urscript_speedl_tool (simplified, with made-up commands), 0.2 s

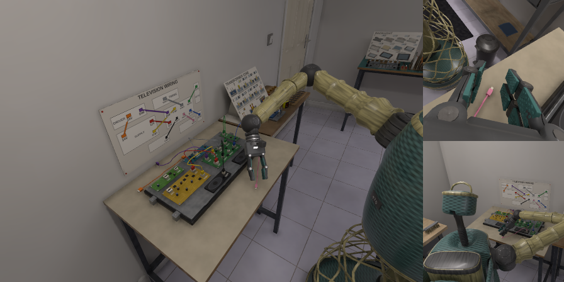R 156 644 679, 6 71 -70, -100 1 -7, 40. Base. Camera 718, -4 55 83, 100 7 0

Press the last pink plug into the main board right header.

speedl(in_tool([-0.001, 0.002, 0.002, 0.00, 0.00, 0.00]), a=5)
rq_move(164)
set_base([0.000, 0.000, 0.00])
